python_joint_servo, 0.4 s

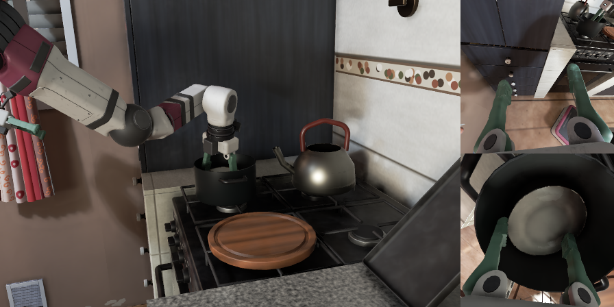R joints 39 24 62 32 -93 14, 548 -335 948, 13 16 -98, -21 -96 -18, 95. L joints 9 43 66 -71 65 -64, 487 310 1025, 55 -71 -43, -61 -70 37, 100. Torso joints 886. Camera -337 -926 1326, 81 51 -28, 52 -85 -4
right.servo_j([0.678, 0.414, 1.079, 0.554, -1.631, 0.244])
right.gripper.move(0.095)
left.servo_j([0.156, 0.753, 1.154, -1.233, 1.127, -1.112])
left.gripper.move(0.100)
torso.move(0.886)

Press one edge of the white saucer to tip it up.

right.servo_j([0.689, 0.296, 1.120, 0.211, -1.695, 0.221])
left.servo_j([0.158, 0.751, 1.153, -1.235, 1.128, -1.111])
